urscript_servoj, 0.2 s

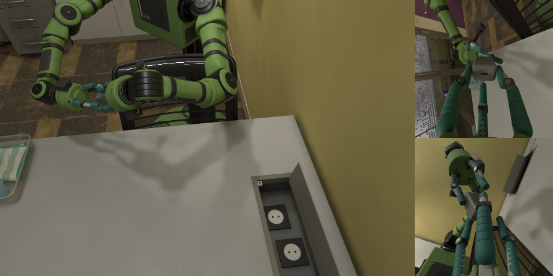R joints 89 -5 -130 40 -132 -77 -81, 514 186 985, -32 94 15, 72 34 -61, 60. L joints 61 46 -23 80 108 -101 83, 521 220 1013, 6 -80 -59, -74 36 -56, 46. Torso joints 621. Camera 812 835 1578, -48 -42 -77, -63 77 -3
servoj([1.5563, -0.0798, -2.2671, 0.7054, -2.3046, -1.3404, -1.4089]) # right
rq_move(106) # right
servoj([1.0618, 0.8027, -0.4061, 1.3971, 1.8910, -1.7572, 1.4551]) # left
rq_move(140) # left
set_torso([0.621])

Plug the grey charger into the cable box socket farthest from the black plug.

servoj([1.5370, -0.0222, -2.2518, 0.6756, -2.3552, -1.4038, -1.3840]) # right
servoj([1.0499, 0.8475, -0.3794, 1.3947, 1.9100, -1.7882, 1.3951]) # left
rq_move(164) # left
set_torso([0.620])
